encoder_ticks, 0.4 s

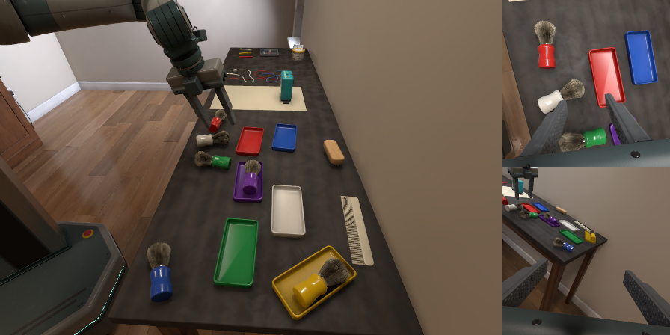R joints 39 24 -22 111 -102 68 -37, 639 -16 195, 31 90 -31, 94 -25 23, 128. L joints 51 92 -52 114 -109 95 151, 427 661 99, 3 35 -94, 77 59 24, 64. Torso joints 631. Camera 938 327 439, -57 50 -65, 66 75 -1
2496,2316,1795,3314,892,2818,1628,128,2626,3090,1455,3342,807,3124,3769,64,631

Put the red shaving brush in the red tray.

2496,2316,1795,3313,891,2818,1627,128,2623,3298,1308,3416,853,2895,3675,64,631
